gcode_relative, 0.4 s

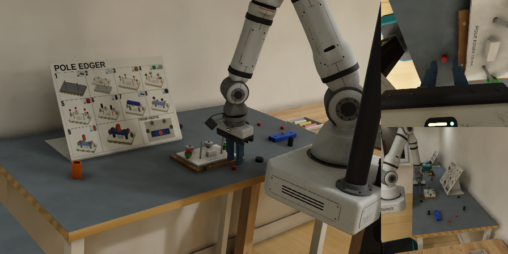R 313 137 36, -1 -17 -99, 100 -10 0, 28. Base. Camera -563 1262 614, 65 -68 -33, -70 -71 8

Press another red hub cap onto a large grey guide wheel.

G91 G1 X-0.2 Y-0.1 Z-16.1
